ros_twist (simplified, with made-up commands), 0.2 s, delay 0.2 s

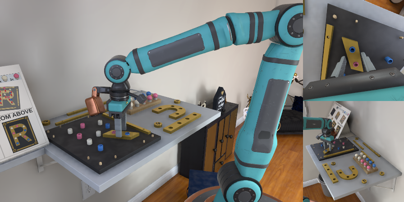R 447 228 40, 0 0 -100, -37 93 0, 46. Camera -68 849 437, 50 -80 -33, -85 -53 1

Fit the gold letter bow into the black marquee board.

twist: {linear: {x: 0.020, y: -0.254, z: 0.008}, angular: {x: 0.01, y: 0.00, z: 0.77}}
gripper: {position: 0.049}
